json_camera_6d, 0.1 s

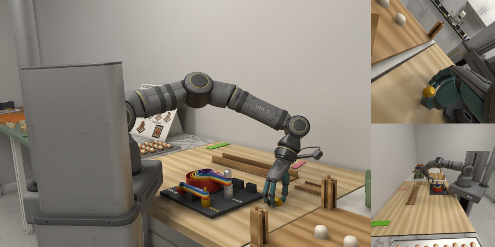R 259 216 1070, 6 98 18, -79 16 -59, 34, tips 13 16 105, 18 62 105, 3 62 105. Base. Camera 444, -6 -98 -19
{"arm": {"position": [0.259, 0.216, 1.070], "rotation": [0.609, 0.108, -0.786, -0.791, 0.158, -0.591], "gripper": 0.034, "thumb": [0.013, 0.016, 0.105], "index": [0.018, 0.062, 0.105], "middle": [0.003, 0.062, 0.105]}, "base": [0.000, 0.000, 0.000]}

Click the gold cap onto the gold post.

{"arm": {"position": [0.259, 0.216, 1.070], "rotation": [0.609, 0.108, -0.786, -0.791, 0.159, -0.591], "gripper": 0.025, "thumb": [0.013, 0.020, 0.105], "index": [0.018, 0.058, 0.105], "middle": [0.003, 0.058, 0.105]}, "base": [0.000, 0.000, 0.000]}
